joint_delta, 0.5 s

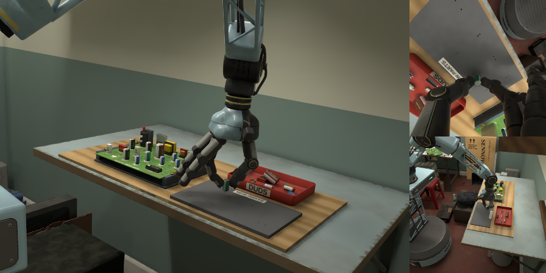R joints 21 47 37 99 -34 48 -114, 734 64 861, -4 2 -100, -83 56 5, 10, tips 0 -18 175, 30 109 169, 0 15 178, -30 109 169. Torso joints 478. Base. Camera -1 -534 1213, 71 66 -26, 69 -72 8

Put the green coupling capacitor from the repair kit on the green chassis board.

R420478509509516508579490t500511496i500490506m500484493r500488506 B500500500
